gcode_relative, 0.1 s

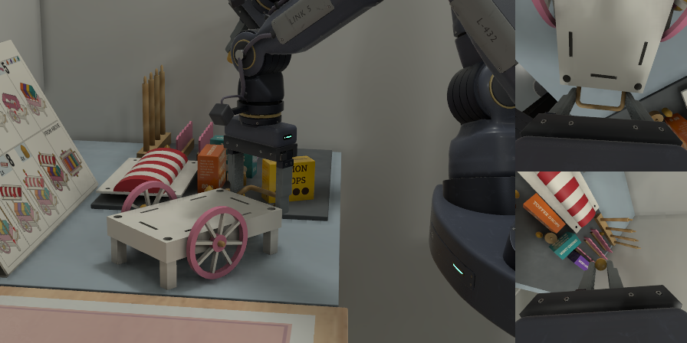R 477 -381 244, 39 -51 -76, 56 -53 64, 21. L 456 -65 63, 0 1 -100, 66 -75 -1, 87. Base. Camera 546 1111 444, -7 -96 -28, -100 7 2

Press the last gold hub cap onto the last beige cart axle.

T1 G91 G1 X-4.7 Y9.5 Z-2.4 A-1.5 B0.3 C1.6 S0.0
T2 G91 G1 X6.6 Y-5.3 Z0.0 A0.0 B0.0 C4.0 S76.9
